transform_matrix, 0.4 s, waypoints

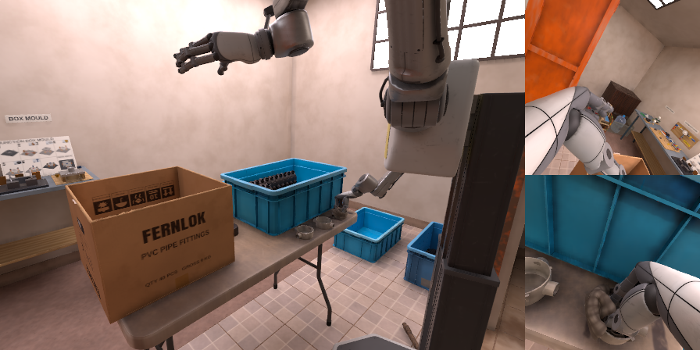R 362 -450 24, 11 23 -97, 93 -37 1, 0, tips 16 37 135, 25 53 135, 6 53 136, -11 47 60. L 534 379 707, 92 -14 -37, -19 -98 -8, 104, tips 9 10 133, 25 -112 135, 7 -113 135, -11 -113 131. Base. Camera 60 908 612, 48 -84 -26, -87 -50 -1
right matrix: 0.358 0.928 0.106 0.362 0.898 -0.374 0.234 -0.450 0.256 0.011 -0.967 0.024; gripper: 0.000; thumb: 0.016 0.037 0.135; index: 0.025 0.053 0.135; middle: 0.006 0.053 0.136; ring: -0.011 0.047 0.060
left matrix: 0.351 -0.186 0.918 0.534 -0.146 -0.979 -0.142 0.379 0.925 -0.085 -0.370 0.707; gripper: 0.104; thumb: 0.009 0.010 0.133; index: 0.025 -0.112 0.135; middle: 0.007 -0.113 0.135; ring: -0.011 -0.113 0.131
base: 0.000 0.000 0.000

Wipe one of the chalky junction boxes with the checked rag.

right matrix: 0.360 0.928 0.100 0.352 0.897 -0.373 0.238 -0.465 0.258 0.004 -0.966 0.016; thumb: 0.022 0.077 0.117; index: 0.020 0.035 0.127; middle: 0.004 0.035 0.125
left matrix: 0.354 -0.186 0.917 0.535 -0.147 -0.979 -0.141 0.379 0.924 -0.085 -0.373 0.707
base: 0.001 0.000 0.000
